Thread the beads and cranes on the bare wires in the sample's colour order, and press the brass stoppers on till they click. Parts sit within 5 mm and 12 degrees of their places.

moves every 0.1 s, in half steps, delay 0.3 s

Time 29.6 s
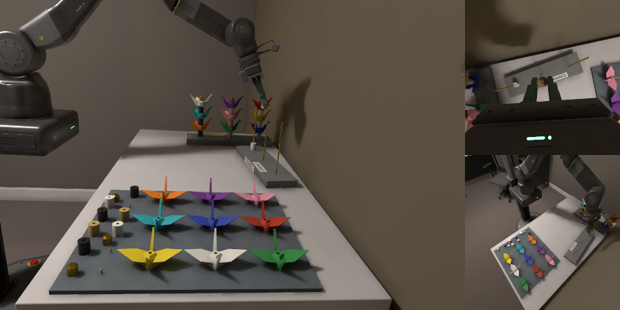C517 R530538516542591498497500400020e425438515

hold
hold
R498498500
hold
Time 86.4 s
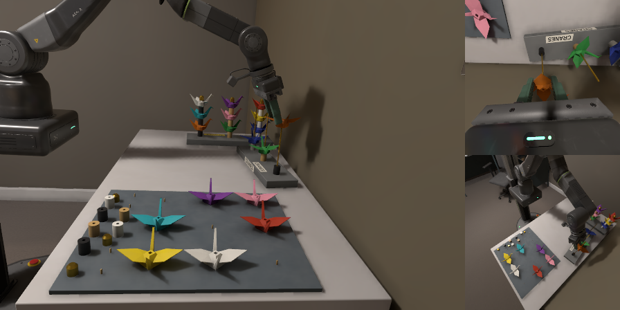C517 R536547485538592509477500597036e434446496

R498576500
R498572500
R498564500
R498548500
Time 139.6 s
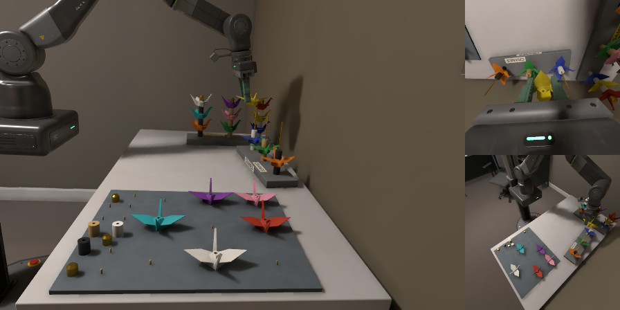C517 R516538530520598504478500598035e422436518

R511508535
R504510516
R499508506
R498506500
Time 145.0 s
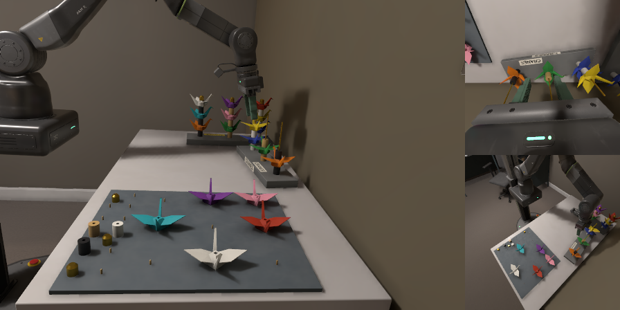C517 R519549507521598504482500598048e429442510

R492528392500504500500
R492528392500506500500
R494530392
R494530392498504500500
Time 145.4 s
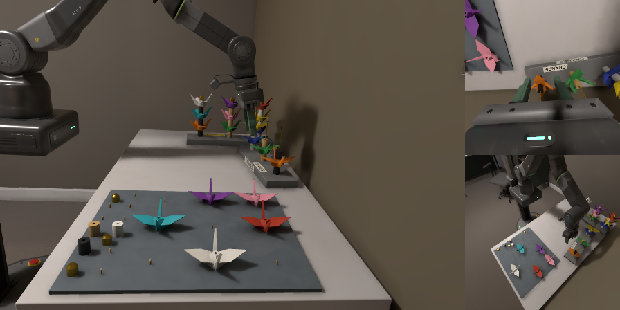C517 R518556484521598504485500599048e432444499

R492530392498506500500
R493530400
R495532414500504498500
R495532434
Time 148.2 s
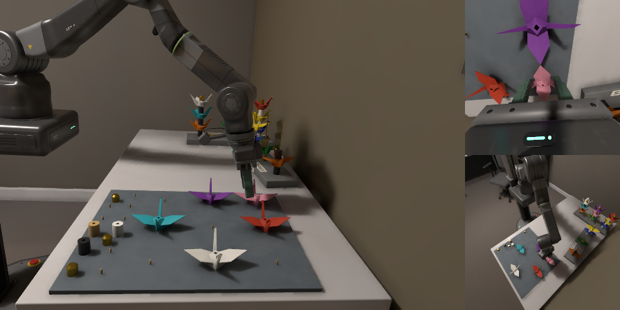C517 R516584441521598502491500600048e442465472

R498502502
R498500500500500500487
hold
hold
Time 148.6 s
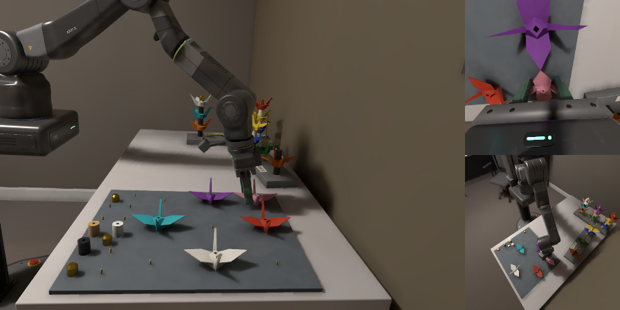C517 R516588441521598502491500600048e443467472

hold
hold
hold
hold
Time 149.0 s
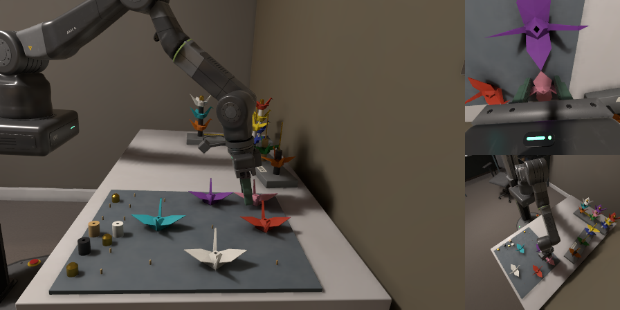C517 R516588441521598502491500600038e443468472

R498496502
hold
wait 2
R498488500
R498476502
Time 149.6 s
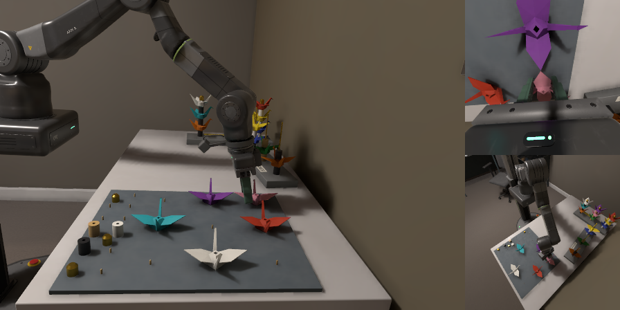C517 R516588441521598502491500600036e443467472

R499454508
R500436518
R505424536500498500500
R507420556500496500500
R509422569500496500500
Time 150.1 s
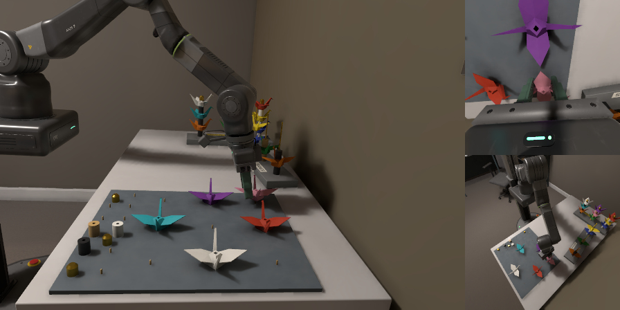C517 R516583441520598502491500600035e442464472

R510428577500496500500
R511432581500494500500
R511434583
R511434583500496500500
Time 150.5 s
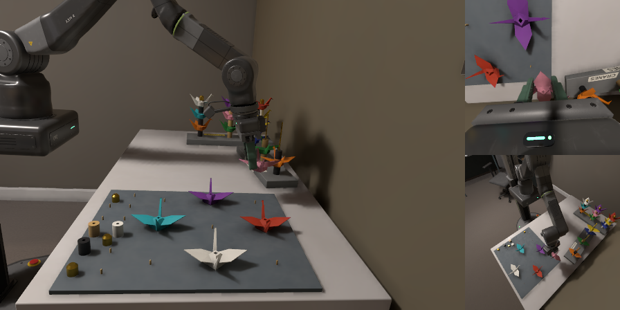C517 R518567452521598503488500599035e437453480

R511434583500494500500
R511436585500494500500
R513442587500496500500
R514450591500496500500
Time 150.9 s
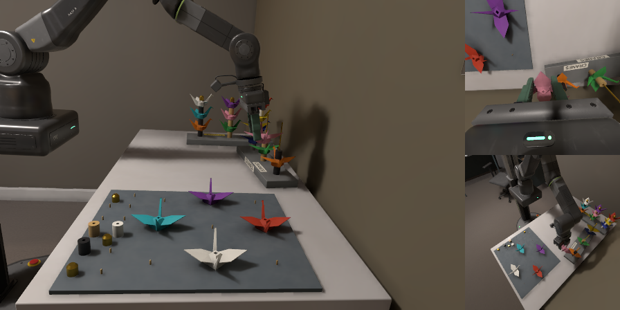C517 R520553470521598503485500599035e433445490

R512460595500494500500
R513476597500494500500
R515488597500496500500
R511498585500496500500
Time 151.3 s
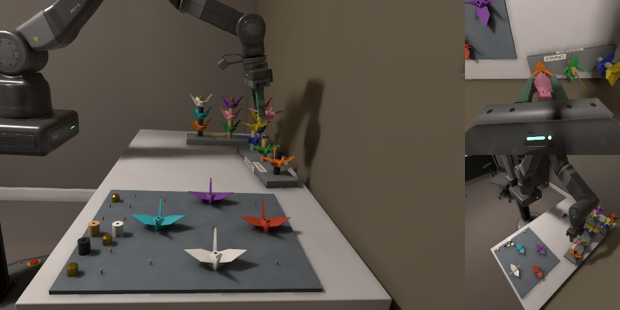C517 R524540488520598504482500598035e430441499

R509504569
R504508548502498500500
R502508530
R500508514
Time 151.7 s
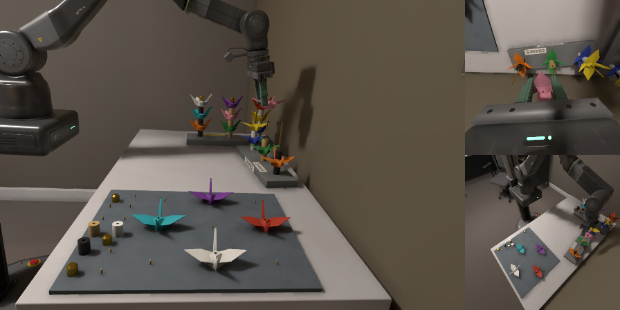C517 R527537509520598504478501598035e430442509

R499508506
hold
hold
hold
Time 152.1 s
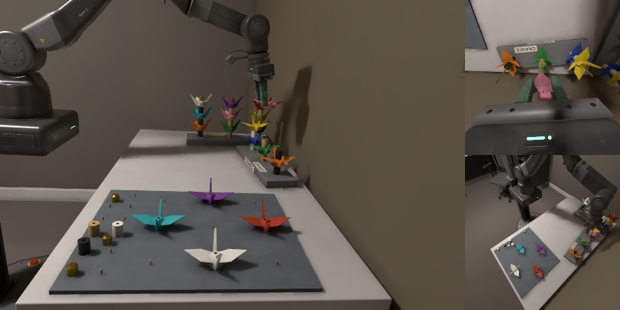C517 R528539516520598505477500597035e431444513

hold
hold
R499498496
hold
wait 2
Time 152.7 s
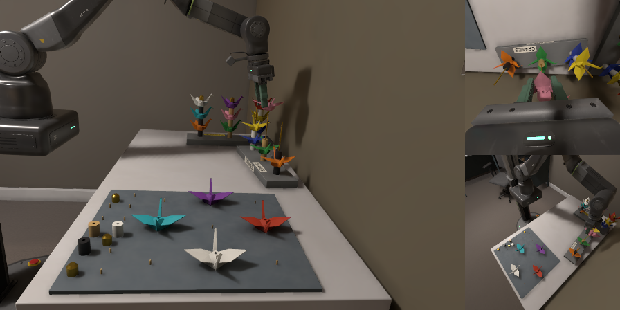C517 R528540516520598505477500597035e431445513

R498504500
R498510498
R498512498
R498512498
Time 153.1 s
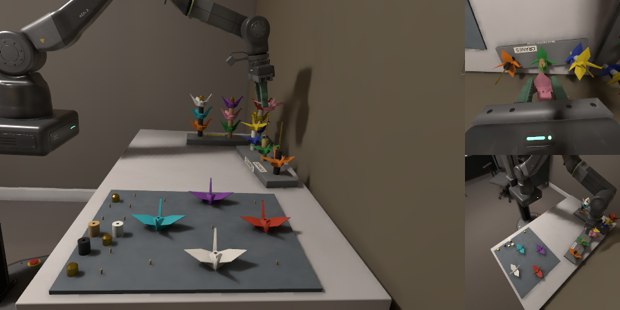C517 R528540516520598505477500597035e431445513

R498514500
R498516500
R498522500
R498532500
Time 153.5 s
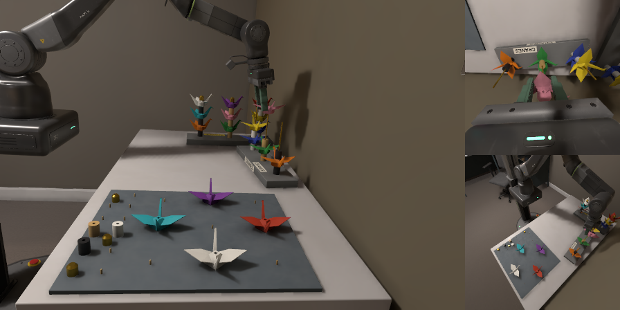C517 R528543516520598505477500597035e432446513

R498544498
R498550498
R498554498
R498552500
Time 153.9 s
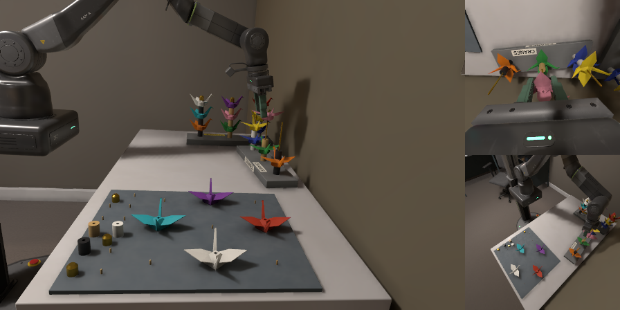C517 R528549516520598505477500597035e433448513

R498540500
R498528500
R498516498
R498510498
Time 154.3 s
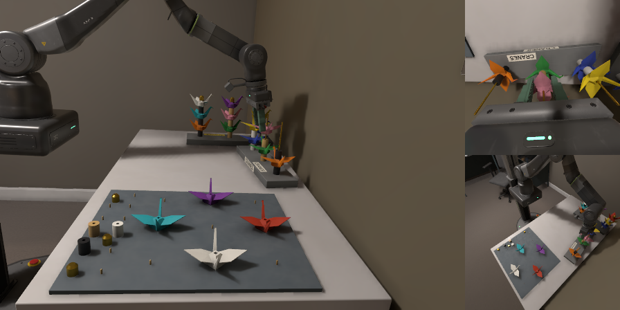C517 R528561516520598505477500597035e437453514

hold
hold
R498498500
hold
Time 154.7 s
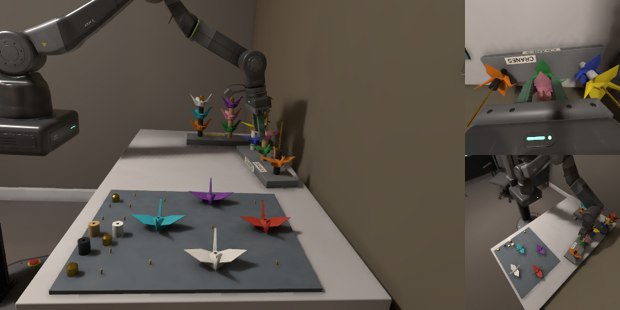C517 R528564516520598505477500597035e438456514

R498498500500500500513
hold
hold
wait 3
R498496500
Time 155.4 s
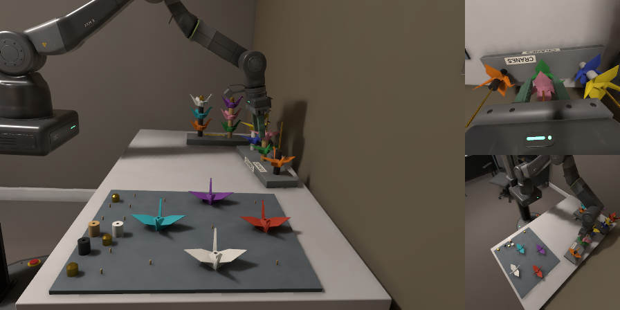C517 R528564516520598505477500597048e438456514

R498486500
R498474498
R495452495
R490436487
R477440463
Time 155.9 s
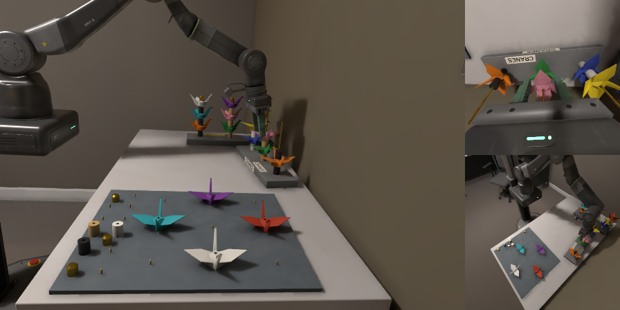C517 R528563516520598505477500597048e438455514

R461460434500502500500
R448484414
R443502407500504500500
R441514405
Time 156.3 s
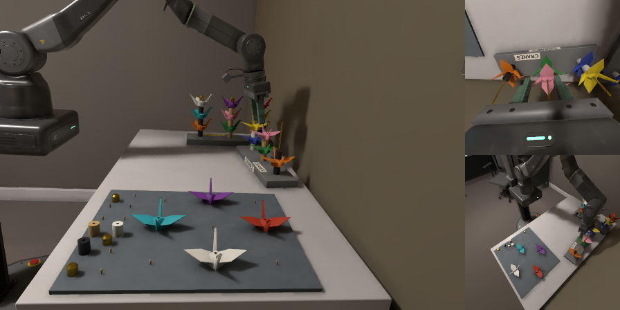C517 R525551511520598505477500597048e434448512

R441516405500504500500
R441514405
R439516405498504500500
R441516405498504500500
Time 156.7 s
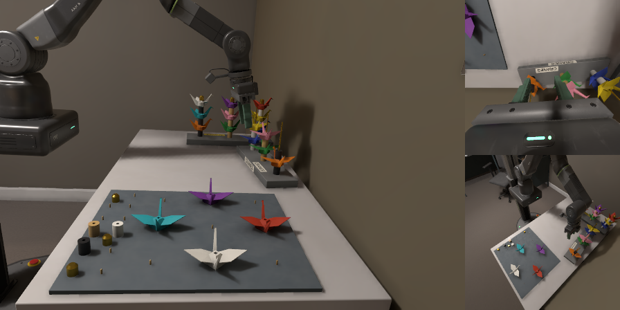C517 R513552491520598505480500598048e428439502

R442516407500504500500
R441516405500504500500
R441516405500504500500
R443516406500504500500
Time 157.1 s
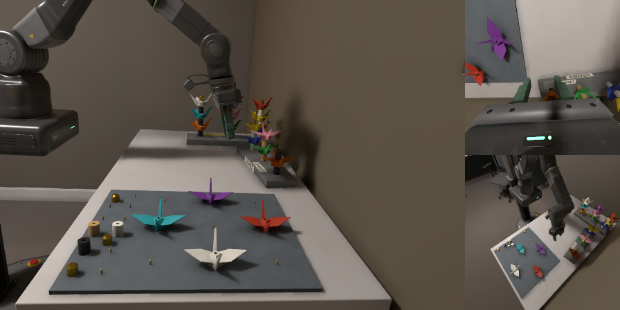C517 R501556470521598504482500598048e424435491

R442516407498504500500
R441516407498504500500
R442516407
R441516405500504500500
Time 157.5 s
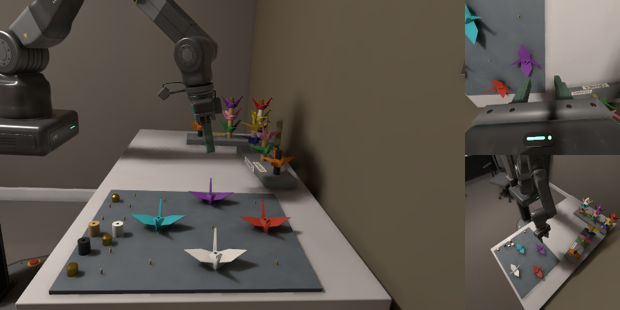C517 R488560449521598504485500599048e421434479

R442516407
R442516407498504500500
R444518408498504500500
R449520420
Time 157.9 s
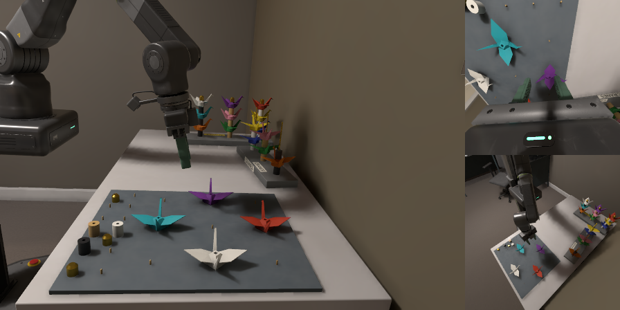C517 R476564429521598503488500599048e418434467

R457522435500502502500
R472522455
R483520474498502500500
R491516489
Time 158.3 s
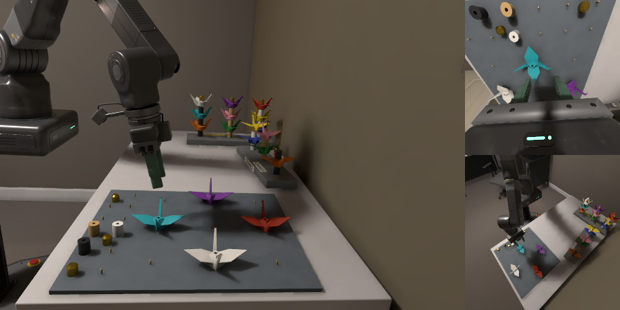C517 R465568410521598502490500599048e414437454

R494510497
hold
R498500502
hold
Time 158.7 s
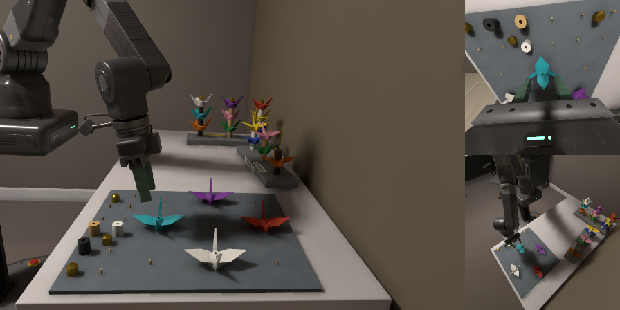C517 R462572405521598502491500600048e414441448

hold
hold
hold
R498498502
R499498504
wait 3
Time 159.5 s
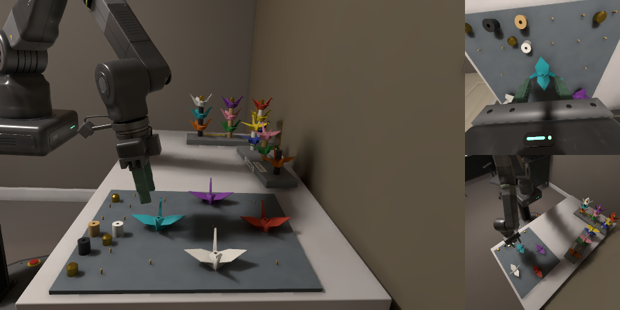C517 R462573405521598501491500600048e415441448

R498506500
R498516500
R498532500
R498542500
R498544500
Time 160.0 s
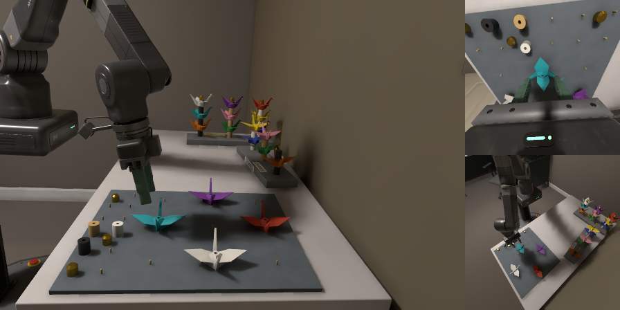C517 R462574405520598502491500600048e415441448

R500538500
R498530500
R498522502
R498514502
